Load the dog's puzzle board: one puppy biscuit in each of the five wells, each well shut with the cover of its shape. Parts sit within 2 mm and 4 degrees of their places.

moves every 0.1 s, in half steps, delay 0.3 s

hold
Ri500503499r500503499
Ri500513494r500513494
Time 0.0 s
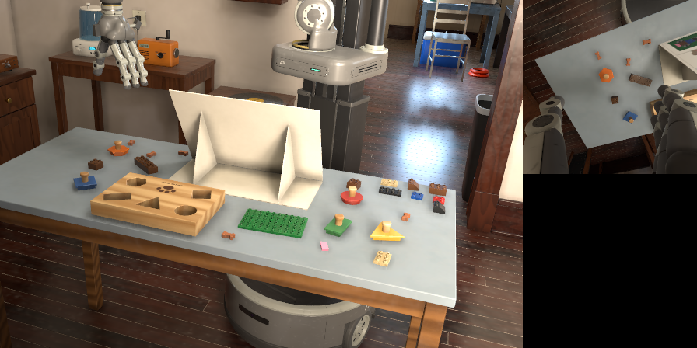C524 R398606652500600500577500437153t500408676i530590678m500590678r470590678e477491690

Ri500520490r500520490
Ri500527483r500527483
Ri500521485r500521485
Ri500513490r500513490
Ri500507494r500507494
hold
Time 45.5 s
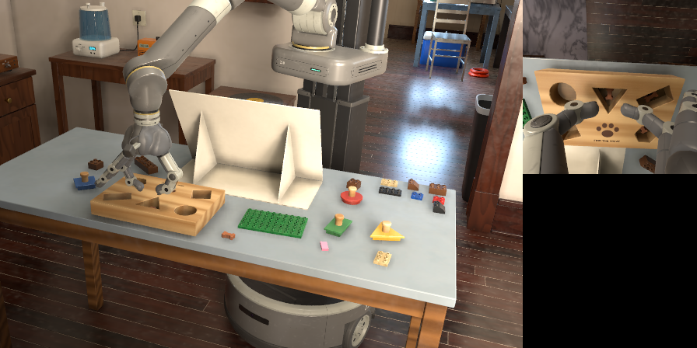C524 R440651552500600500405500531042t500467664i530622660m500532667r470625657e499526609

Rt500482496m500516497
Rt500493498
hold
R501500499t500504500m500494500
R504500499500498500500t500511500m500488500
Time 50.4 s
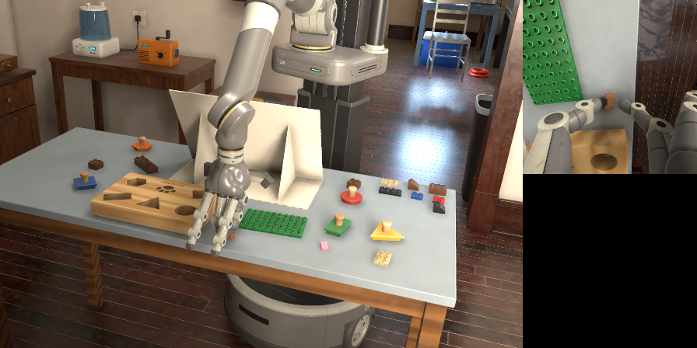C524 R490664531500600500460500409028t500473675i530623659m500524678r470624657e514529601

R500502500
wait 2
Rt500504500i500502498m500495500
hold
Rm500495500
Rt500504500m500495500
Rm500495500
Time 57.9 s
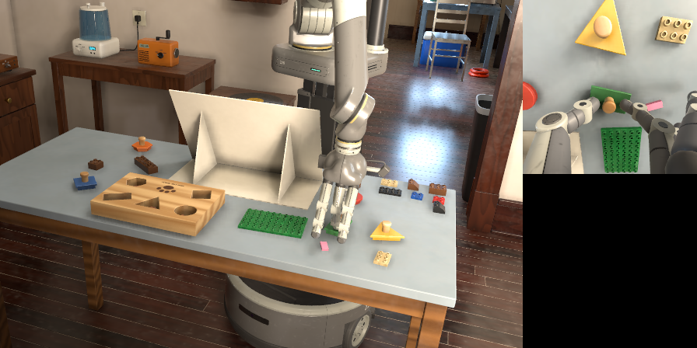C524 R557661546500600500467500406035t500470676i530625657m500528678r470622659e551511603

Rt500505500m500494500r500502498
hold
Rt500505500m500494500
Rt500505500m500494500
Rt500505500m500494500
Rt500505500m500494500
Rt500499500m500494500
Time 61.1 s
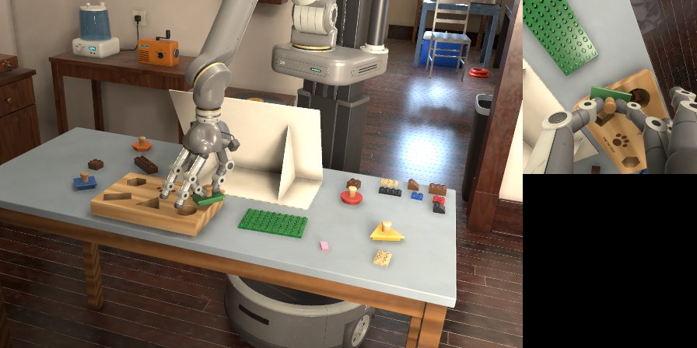C524 R476648554500600500426500433016t500478676i530606671m500517679r470606671e510508613

R400500511500518500500
R401500509499518501500
R401500509499516501500
R401500509500516500500
R408500508500516500500
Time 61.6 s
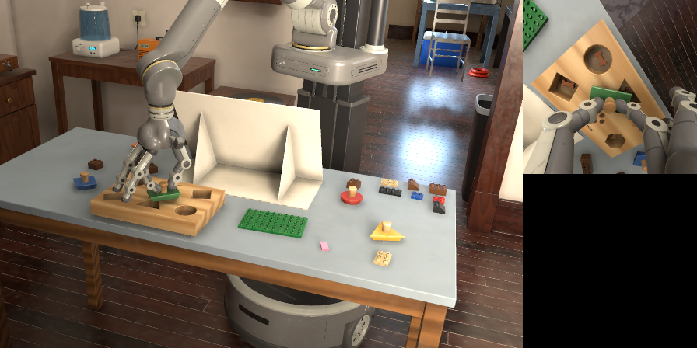C524 R445648557500600500415500448016t500478676i530606671m500517679r470606671e497517615

R421500506499514501500
R443498506500510503500
R469498503500506503500
R486500500499502501500
hold
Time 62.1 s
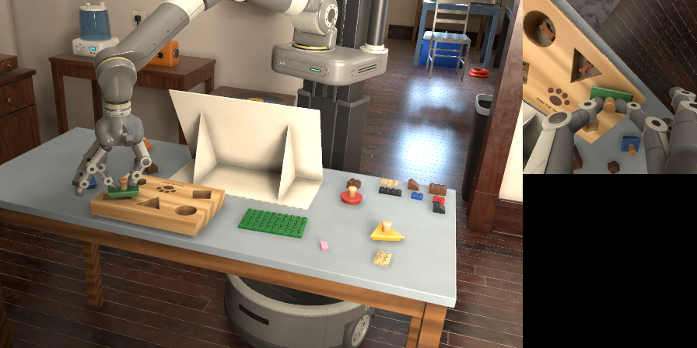C524 R420648559500600500408500461016t500478676i530606671m500517679r470606671e485531617

hold
hold
hold
hold
hold
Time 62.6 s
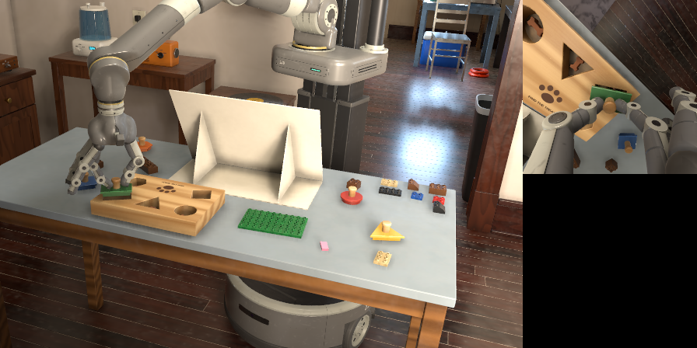C524 R418648559500600500407500463016t500478676i530606671m500517679r470606671e483533618

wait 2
R500502500
R500506500
R501514499501502499500
R500520500
R501522501500500500500
R500516500
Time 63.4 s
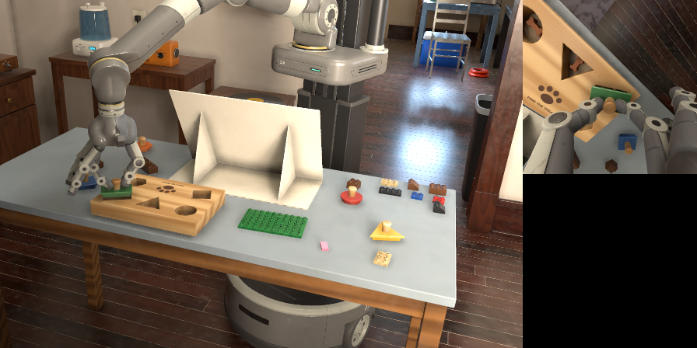C524 R418649559500600500407500463016t500478676i530606671m500517679r470606671e483534618

R500508500
R500504500
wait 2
Rt500502499m500496499
R500500500t500499500m500499500
Rt500498500m500502500
Rt500497500m500503500
Rt500496500m500504500
Rt500492500i500505497m500510500r500505497
Rt500491500i500512492m500511500r500511492
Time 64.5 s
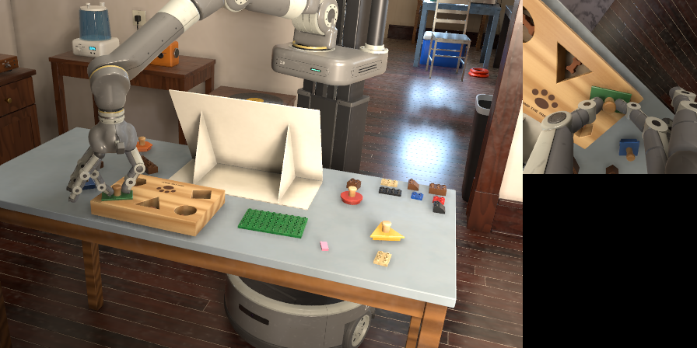C524 R418653559500600500407500463019t500476676i530606671m500518679r470606671e483537617

Rt500492499i500514490m500510499r500513490
Rt500497500i500512491r500512491
R500496500t500502500i500508494m500501500r500508494
R500488503i500505496m500498500r500504496
R500478508m500497500r500502498
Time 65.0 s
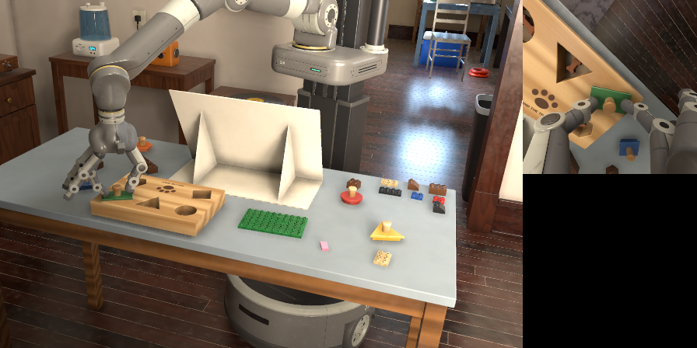C524 R418653559500600500407500463040t500467676i530618663m500530678r470618663e483537617

R499470524r500502498
R498468545i500501499r500503497
R496480572m500499500r500504496
R494494592r500504496
R493500602
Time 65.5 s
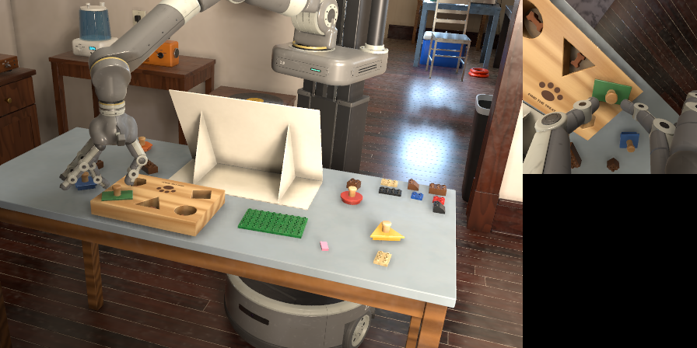C524 R418648563500600500407500463036t500470676i530624658m500529678r470622660e483532618

R494500603
R495500605
R495500605501502499500i500502498
R494500603
R494500603
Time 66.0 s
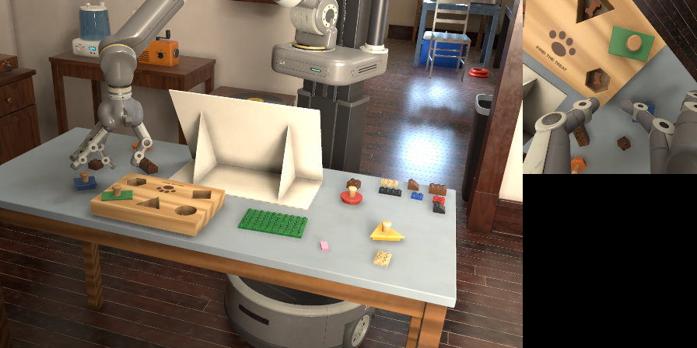C524 R416647586500600499407499463035t500470676i530623658m500528678r470621660e481516629

R494498603
R494500603
R494500603
R494500603
R494500603500502500500
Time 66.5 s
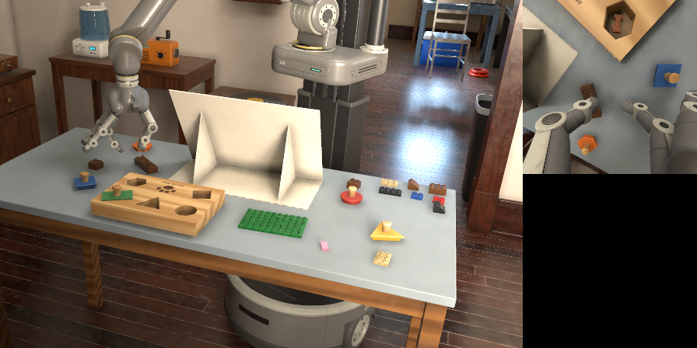C524 R415647618500600500407500464035t500470676i530623659m500528678r470621660e477506643

R494500603
R493500605
R494506600
R495520588
R496528567
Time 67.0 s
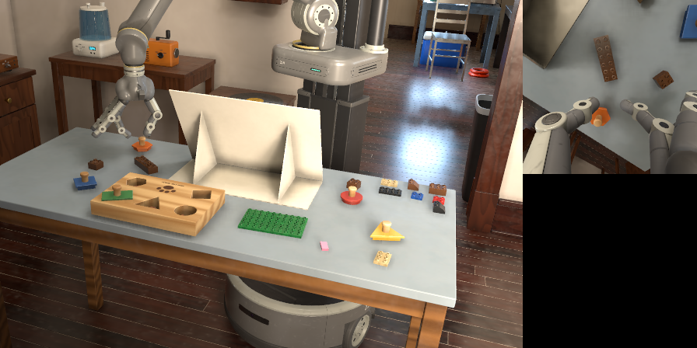C524 R413647647500600499407500464035t500470676i530623659m500528678r470621660e474501659

R498526540
R500518517
hold
R500500500
hold
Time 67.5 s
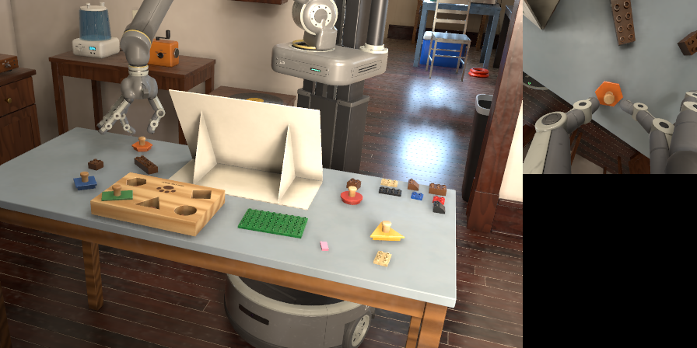C524 R412652665500600499406500465035t500470676i530623659m500528678r470621660e469502670

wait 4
R500504500
R500510500
R500520500
R500530500
R500532500
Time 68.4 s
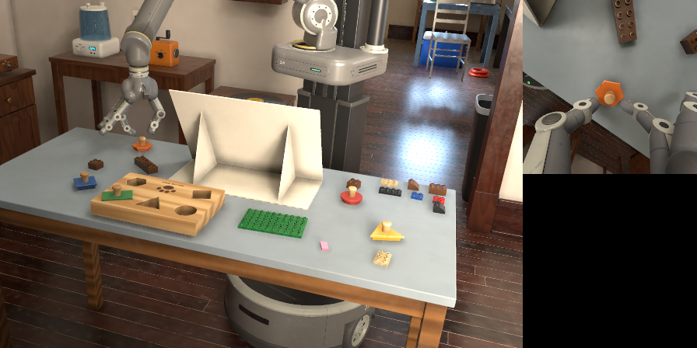C524 R412653666500600500407500465035t500470676i530623659m500528678r470621660e468503670

R500526500
R501516499
hold
R500500500
hold
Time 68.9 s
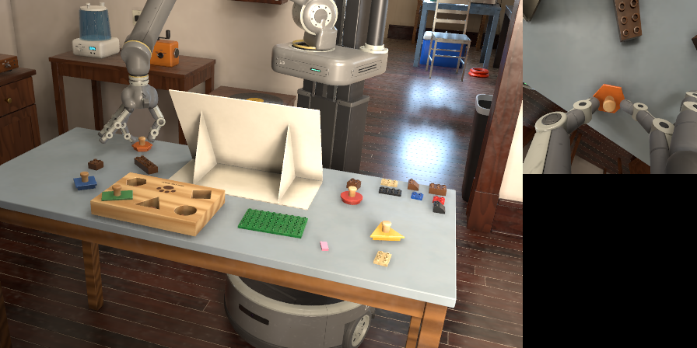C524 R412660666500600500407500464035t500470676i530623659m500528678r470621660e465508670

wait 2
Rt500505500i500502498m500496500r500503497
hold
Rt500505500m500496500
Rt500505500m500496500r500504496
Rt500505500m500496500
Rt500500499m500495500
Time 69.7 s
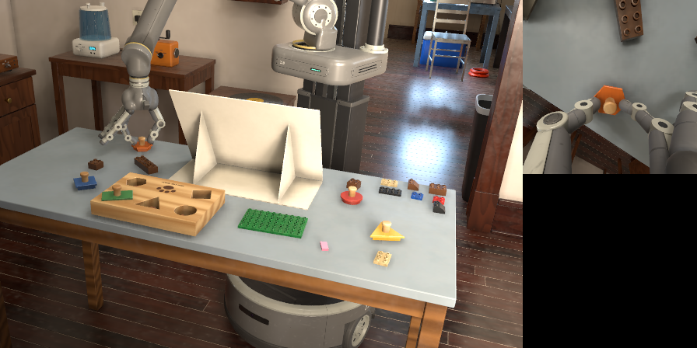C524 R412661666500600500406500465030t500473676i530622659m500525678r470621661e465508670

Rt500502499i500502498m500497499r500504496
Rt500505499i500499501m500494498r500501499
Ri500496503r500498502
Ri500495504r500497502
R500496497t500502500m500497500
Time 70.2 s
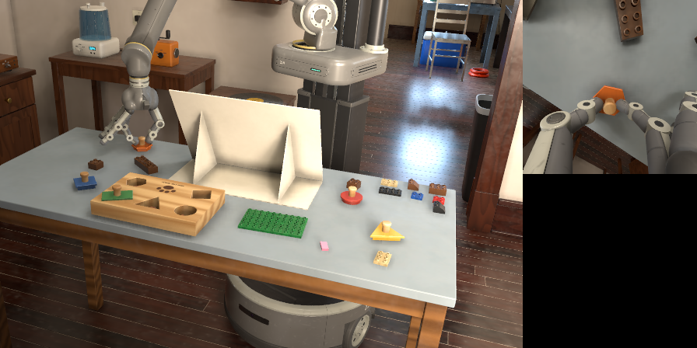C524 R412661666500600500407500465021t500476675i530622660m500520678r470620661e465508670

R500488492500502500500i500496503
R498474473500506500500r500496503
R497454449500510500500t500503499m500496499r500495503
R499448426500512500500i500498501
R501456411501514499500
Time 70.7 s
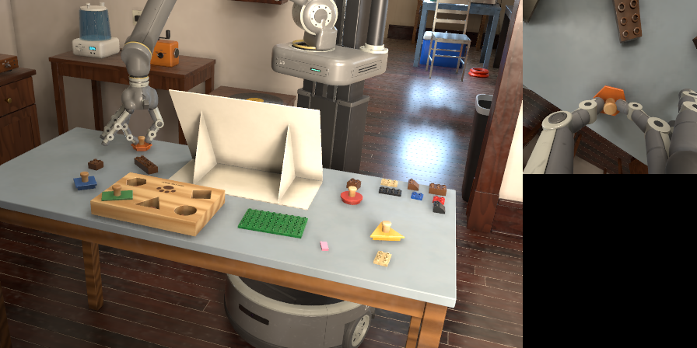C524 R412660665500600500406500465018t500479676i530616664m500519678r470616664e465508669

R502472404501518499500i500498501
R502488401500518500500i500498502m500495498
R507498401500518500500t500504499i500497502r500499501
R512500399500518500500i500496502m500494498r500497502
R513500401500516500500i500499501r500496503
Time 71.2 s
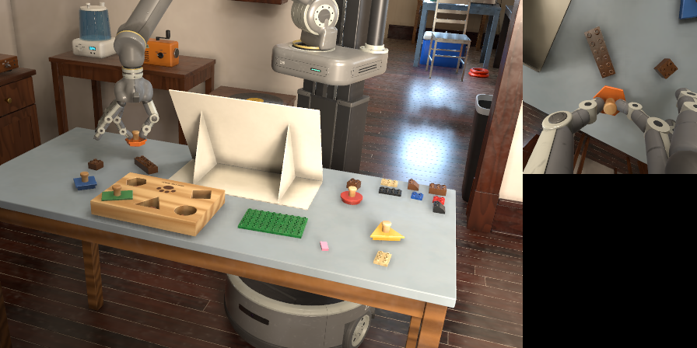C524 R412649644500600500403500478017t500479676i530612667m500519678r470611667e473503656

R516500401499516501500i500497501
R519500404499518501500i500497502r500498502
R522498404500518500500i500498501r500498501
R526500402500516500500i500499501
R529502405500516500500
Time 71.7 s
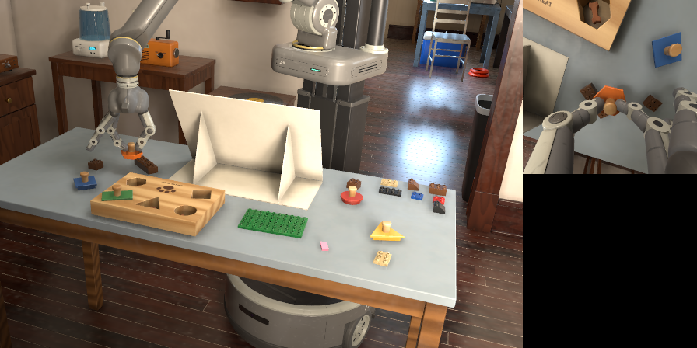C524 R414648619501600500400501493016t500479676i530610669m500519678r470608670e479508640

R530500412499516501500
R528498423499514501500
R521498445499510501500
R512500470500506500500
R504500487i500500499m500496499
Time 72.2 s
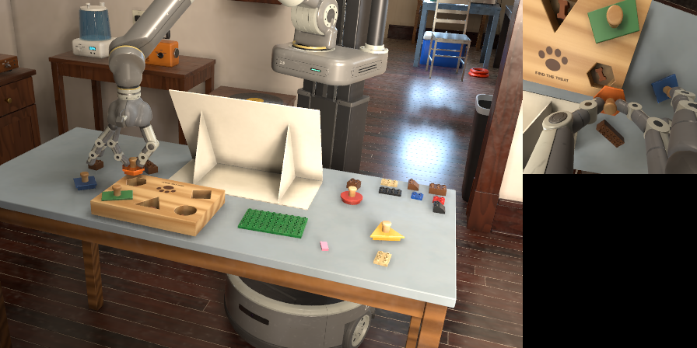C524 R421649592500600500400500510016t500479676i530606671m500519678r470605671e487513625

Rt500503499i500502498r500502499
Ri500503498r500503498
Ri500504498r500504498
Rr500503498
hold
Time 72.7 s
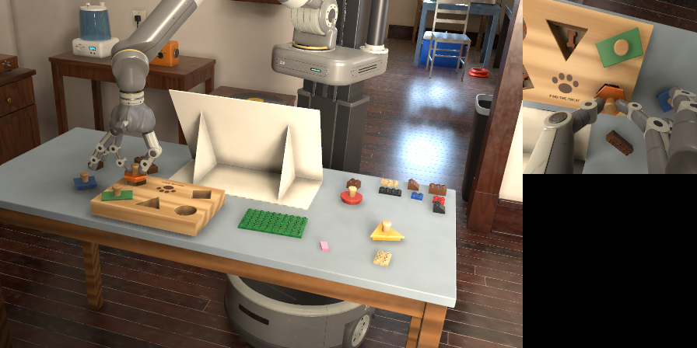C524 R425648582500600500401500517017t500479676i530606671m500519678r470606671e490516621

hold
R501500499500502500500
hold
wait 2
R501500499500496500500
R503502497500494500500
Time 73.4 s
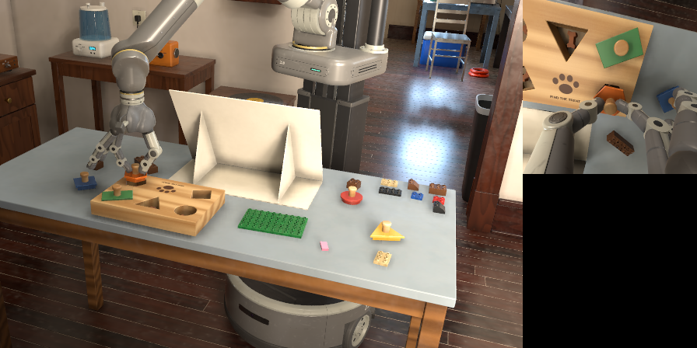C524 R425648582500600500402500518017t500479676i530610668m500519678r470610668e490516621

R503508497500494500500
R501516499500496500500
R501522499500498500500
R500522500
R501518499
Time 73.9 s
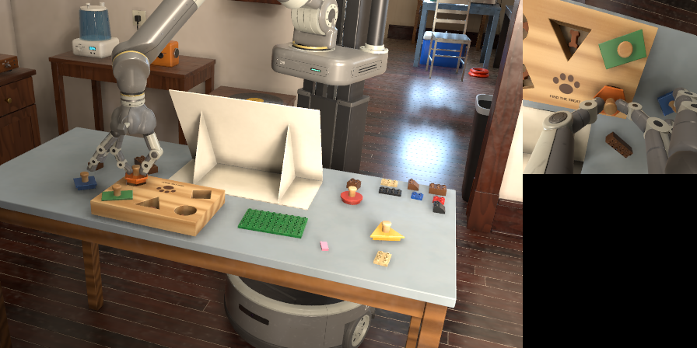C524 R426650581500600500401500514017t500479676i530610668m500519678r470610668e490516621

hold
hold
Rt500501500m500497499
R500500500m500499500
Rt500499500m500501500
Rt500498500m500502500
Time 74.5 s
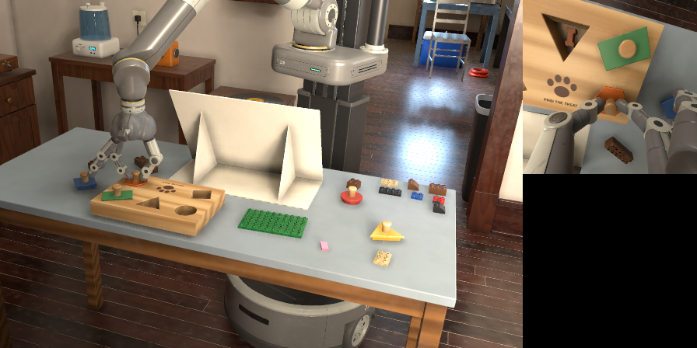C524 R426653581500600500401500513016t500480675i530610668m500519678r470610668e488519620

Rt500496500m500504500
Rt500495500m500505500
Rt500491500i500507495m500508500r500507495
Rt500491500i500511492m500507500r500511492
Rt500492500i500511491m500506500r500511492
R500496500t500497500i500508494m500504500r500508494
R500490500t500500501i500505496r500505496
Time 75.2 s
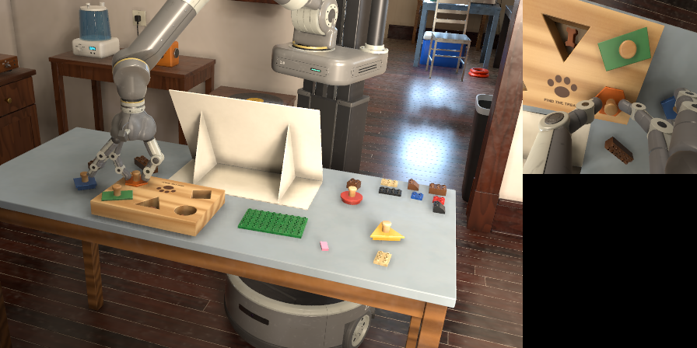C524 R426653581500600500401500513030t500473675i530613666m500526678r470613666e488519620

R499478501t500502500m500499500
R494462503i500501499m500497500r500501499
R482458504t500501500
R461472512
R437488519500502500500
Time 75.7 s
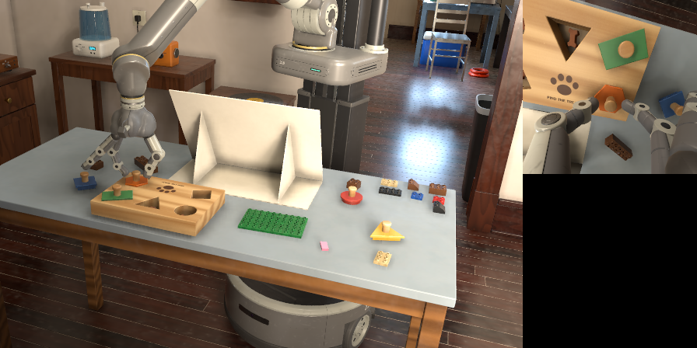C524 R425650581500600500401500513038t500469676i530624657m500530678r470624658e489517621

R417498525
R407502529500502500500
R403508531500502500500
R408516528500502500500
R420530525500502500500
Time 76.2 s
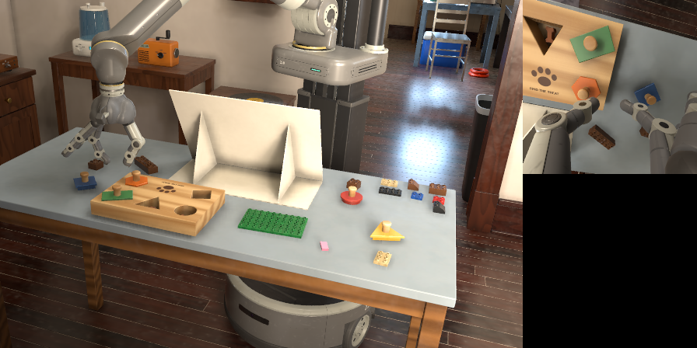C524 R409645586500600500401500514035t500470676i530624657m500528678r470624657e483519625

R439538519499502501500
R463530512
R483516506
hold
hold
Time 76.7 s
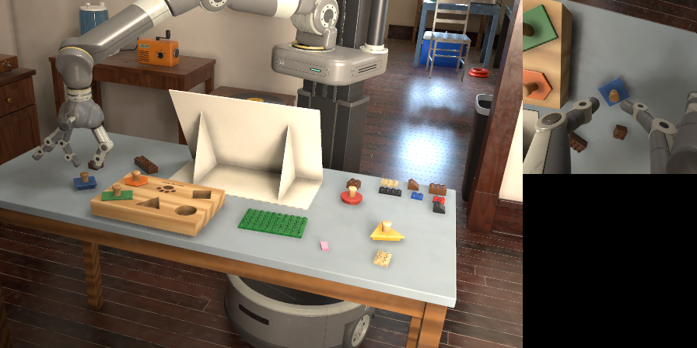C524 R389651592501600500401501516035t500470676i530625657m500528678r470624657e469539631

hold
hold
hold
hold
R500504500
R500508500
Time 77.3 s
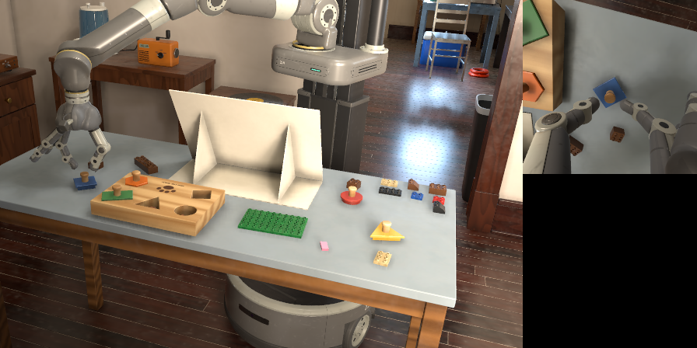C524 R387653593500600500401500516035t500470676i530625657m500528678r470624657e468542631

R500520500
R500530497
R501534499
R500526500
R499516501
hold
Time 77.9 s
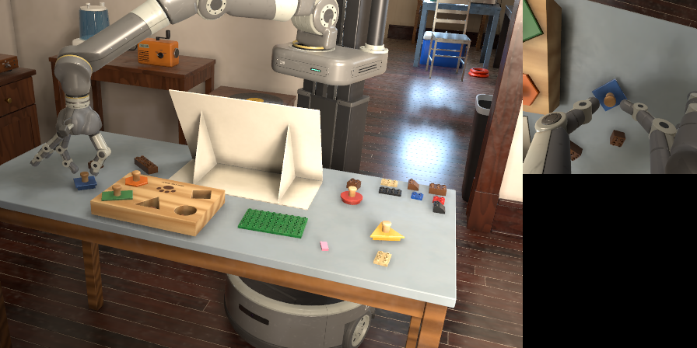C524 R387657593500600500401500516035t500470676i530625657m500528678r470624657e468545631

hold
hold
Rt500505500m500496500
hold
Rt500505500m500496500
Rt500505500m500496500
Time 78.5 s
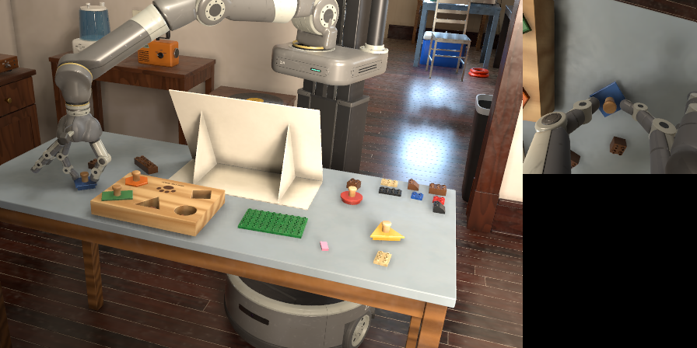C524 R387661593500600500401500516035t500470676i530625657m500528678r470624657e467548631

Rt500505500m500496500
Rt500505500m500496500
Rt500505500m500496500
Rt500502500m500501500
Rt500502499i500498501m500496498r500498501
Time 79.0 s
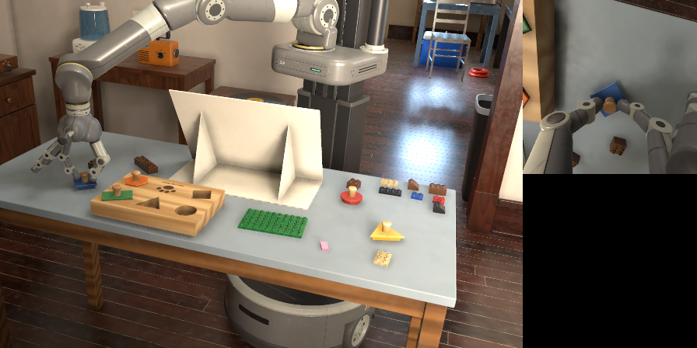C524 R387661593500600500401500516022t500477676i530625657m500522678r470624657e467548631

Rt500502499i500493505m500494498r500494505
R504498499t500503499i500493506m500493498r500493506
R508492497500498500500i500494505r500492506
R523474491500492500500i500493505r500492506
R542452485500482500500i500492506r500492506
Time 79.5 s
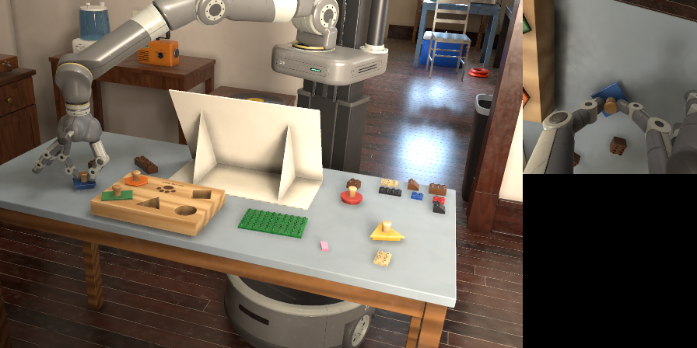C524 R387661593500600500401500516018t500479676i530620660m500520677r470621660e467548631

R561438481500474500500i500492505r500492505
R572434478500472500500i500493505m500495499
R579442477501470499500
R583454475501466499500
R586470472501464499500r500499501
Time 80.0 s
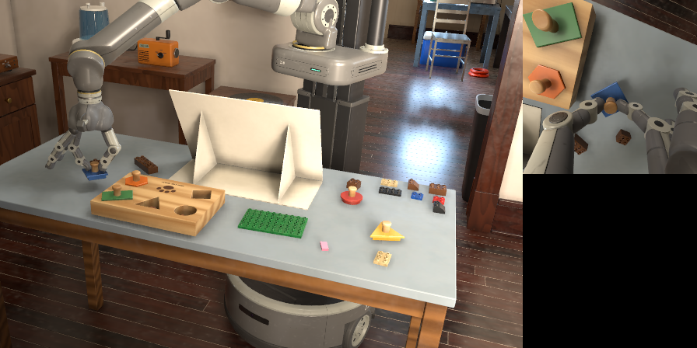C524 R398650589499600499400500501017t500479676i530609669m500520677r470608669e473533629

R589484472501464499500
R589496472501466499500
R587500474501466499500
R589500472501464499500
R586498472501464499500
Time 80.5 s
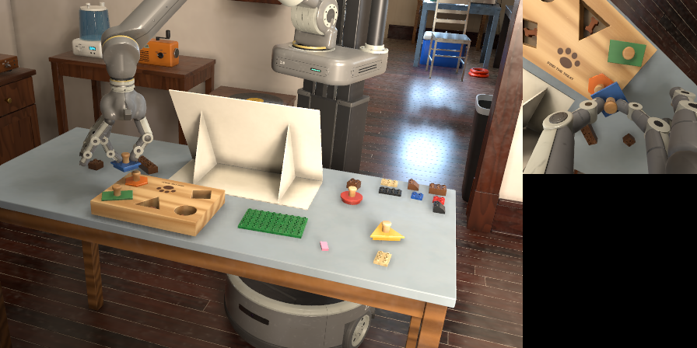C524 R422641582500600499405499468017t500479676i530606671m500520678r470606671e485513627

R587500471501464499500
R589500472500466500500
R589502472500466500500
R587506474501464499500
R580516475501468499500
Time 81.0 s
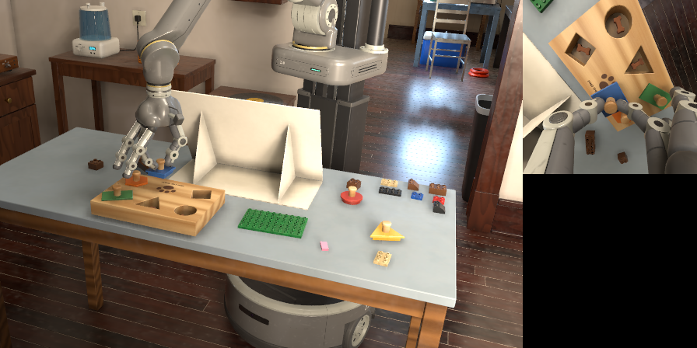C524 R446641574500600500422500438017t500479676i530606671m500520678r470605671e496504625

R571530479501472499500
R552534484499480499500
R530526490499488499500
R513512496
hold
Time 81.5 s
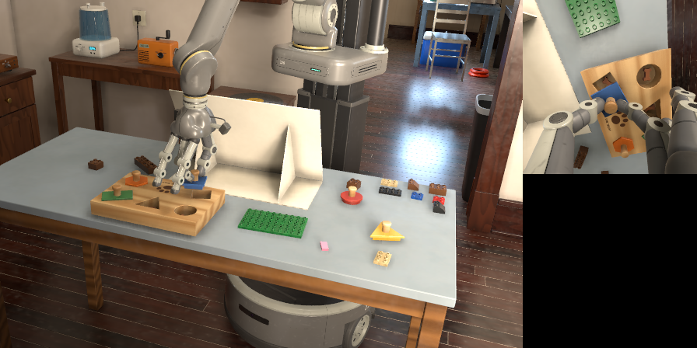C524 R468646567500600501444500417017t500479676i530606671m500520678r470605671e504502621

R500500500500500500500
hold
hold
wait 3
R501500504500498500500
R501504507500496500500
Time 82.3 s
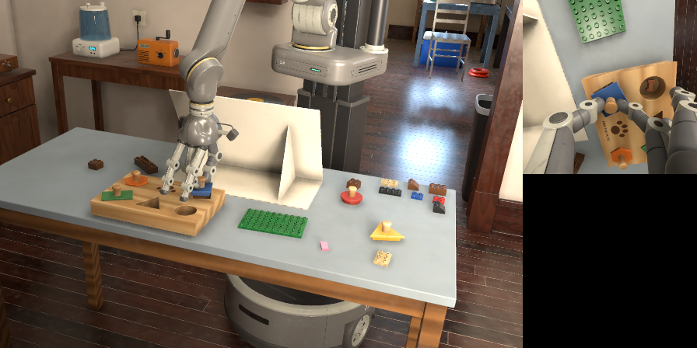C524 R471648566500600500447500415017t500479676i530606671m500520678r470605671e504503620

R499512507500496500500
R499520504500496500500
R500522503
R501520501
R500512500
hold
